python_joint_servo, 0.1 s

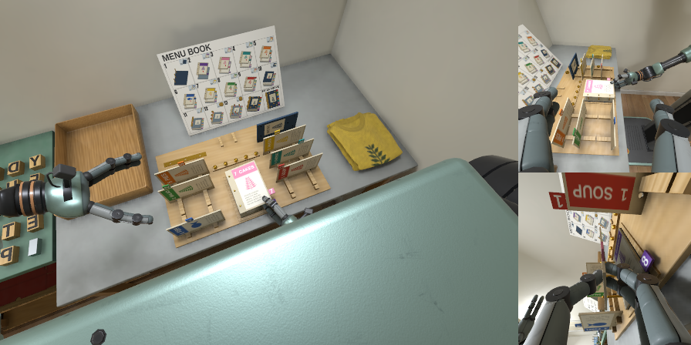R joints -39 -3 88 145 -40 18, 330 -137 67, 94 34 -9, -6 -12 -99, 0, tips 0 -8 144, 12 6 146, -12 6 146. L joints -2 37 122 96 -85 30, 381 145 317, 0 -87 -50, -100 0 0, 126, tips 0 75 145, 12 -74 147, -12 -74 147. Torso joints 836. Base. Camera 109 -22 777, 41 -17 -90, -37 -93 0
right.servo_j([-0.681, -0.059, 1.537, 2.531, -0.694, 0.316])
right.gripper.move(0.000)
right.move_thumb(0.000, -0.008, 0.144)
right.move_index(0.012, 0.006, 0.146)
right.move_middle(-0.012, 0.006, 0.146)
left.servo_j([-0.028, 0.653, 2.126, 1.675, -1.489, 0.525])
left.gripper.move(0.126)
left.move_thumb(0.000, 0.075, 0.145)
left.move_index(0.012, -0.074, 0.147)
left.move_middle(-0.012, -0.074, 0.147)
torso.move(0.836)
base.move(0.000, 0.000, 0.000)

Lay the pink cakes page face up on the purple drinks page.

right.servo_j([-0.677, -0.064, 1.526, 2.530, -0.682, 0.254])
right.gripper.move(0.001)
right.move_thumb(0.000, 0.017, 0.128)
right.move_index(0.012, -0.016, 0.134)
right.move_middle(-0.012, -0.013, 0.135)
